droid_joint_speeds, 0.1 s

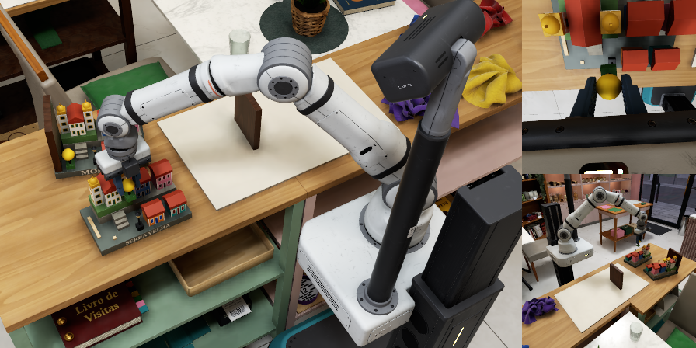R joints -55 41 82 0 59 51, 414 508 171, -1 -1 -100, 6 -100 1, 30. Torso joints 530. Base. Camera -591 812 1437, 54 -36 -76, -50 -86 5

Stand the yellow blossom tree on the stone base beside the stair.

[-0.19, 0.43, -0.35, 0.06, -0.10, 0.38, 1.00, 0.000, 0.000, 0.000, 0.00]
